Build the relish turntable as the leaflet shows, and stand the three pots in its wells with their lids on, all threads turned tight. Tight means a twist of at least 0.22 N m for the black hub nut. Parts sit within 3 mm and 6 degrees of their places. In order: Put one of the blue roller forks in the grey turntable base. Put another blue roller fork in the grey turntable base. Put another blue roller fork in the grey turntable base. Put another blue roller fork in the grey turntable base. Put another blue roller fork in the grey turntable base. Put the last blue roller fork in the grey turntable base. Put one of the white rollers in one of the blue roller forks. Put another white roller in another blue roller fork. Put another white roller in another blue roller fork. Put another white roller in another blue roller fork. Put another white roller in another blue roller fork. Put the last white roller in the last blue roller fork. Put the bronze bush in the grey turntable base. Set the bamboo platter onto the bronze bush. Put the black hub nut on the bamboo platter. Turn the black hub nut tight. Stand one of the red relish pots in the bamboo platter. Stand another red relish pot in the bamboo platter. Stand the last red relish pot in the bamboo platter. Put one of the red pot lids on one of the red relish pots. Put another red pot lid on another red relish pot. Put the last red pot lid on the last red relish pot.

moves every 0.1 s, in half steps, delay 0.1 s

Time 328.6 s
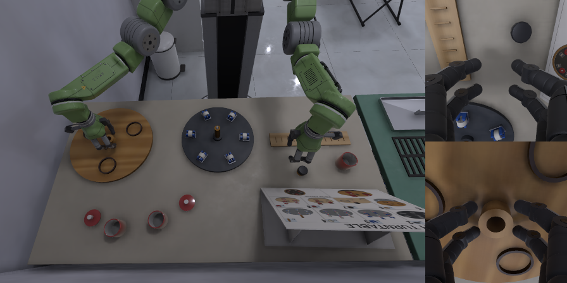C565 R390686341500600500471500596040t518472647i518528647m482529646r482471646e439614400 L569668320500600500493500400035t518526647i518474647m482474647r482525646e569616396

Rt500511500i500488500m500489500r500511500
R502498502t500505500i500495500m500496500r500504500
Rt500502499i500498499
Rt500510496i500485494m500486495r500514495
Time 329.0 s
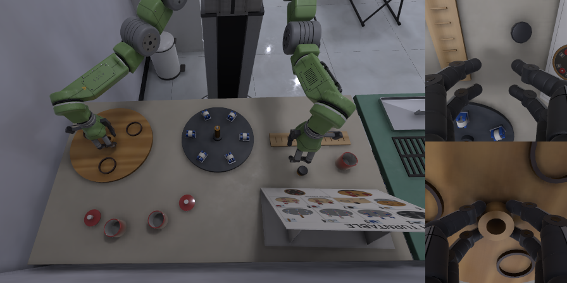C565 R390687341500600500471500596023t519481647i518520647m482521647r482479647e439614400 L569668320500600500493500400035t518526647i518474647m482474647r482525646e569616396

Rt500519491i500473487m500474488r500526488
R502490502t500524488i500466482m500467483r500533483
R504482502t499522489m500467483r500534483 L502498502
R508470500m500467483r500534482
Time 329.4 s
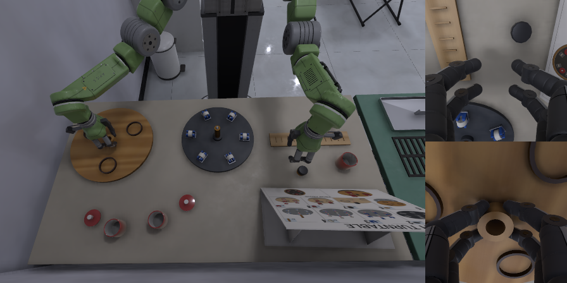C565 R390686342500600500471500596014t520486645i518516646m482518646r482481646e439614401 L569668320500600500493500400035t518526647i518474647m482474647r482525646e569616396

R518462500t498519491m500468484r500533483
R536456503498502500500i500470484
R554454505
R570456505500502500500
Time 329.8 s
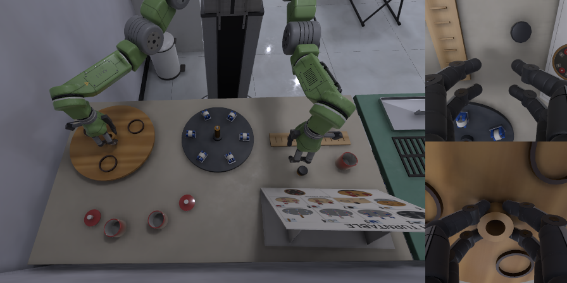C565 R396679342500600499472501596013t520486645i518515646m482518646r482480646e444615404 L569668320500600500493500400035t518526647i518474647m482474647r482525646e569616396

R580460504500502500500t498517492i500471485m500469485r500532484
R584460504500504500500
R586460504
R586460504500504500500
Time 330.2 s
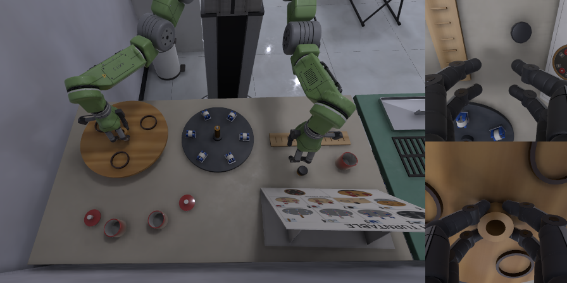C565 R413672342499600499474500597013t520486645i518515646m482519646r482480646e453616409 L569668320500600500493500400035t518526647i518474647m482474647r482525646e569616396

R586460506
R584462506502504498500i501472486m501470485r501531485
R584462504
R586466504500504498500
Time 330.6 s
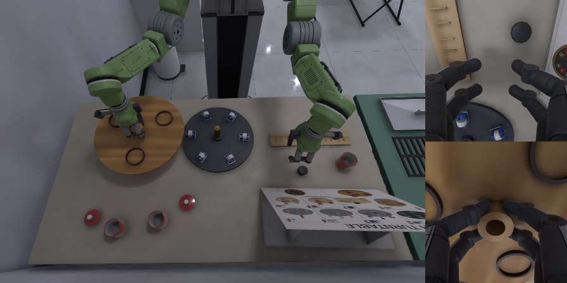C565 R430665343500600500477500597013t520486645i518515646m482519646r482480646e460616414 L569668320500600500493500400035t518526647i518474647m482474647r482525646e569616396

R586468504t498516493i501472486m501470485r501531485
R586472506500502500500
R584472504500504500500i501473486m501470485r501531485
R586478506i501473486m501471485r501531485
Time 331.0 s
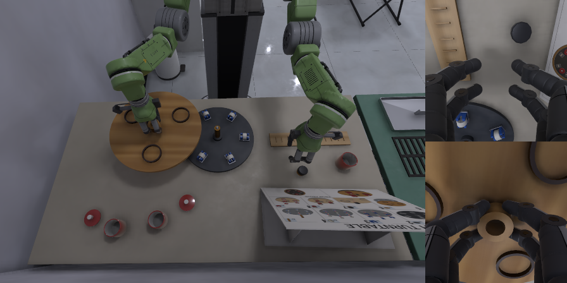C565 R447660344499600500479500598013t520486645i518515646m482519646r482480646e465615417 L569668320500600500493500400035t518526647i518474647m482474647r482525646e569616396

R584482506500504498500t498515493i501474487m501471486r501530486
R584488506i501474487m501472486r501530486
R584490504500502498500i501475487m501472486r501529486
R584492504500502498500i501475488m501472487r501529486
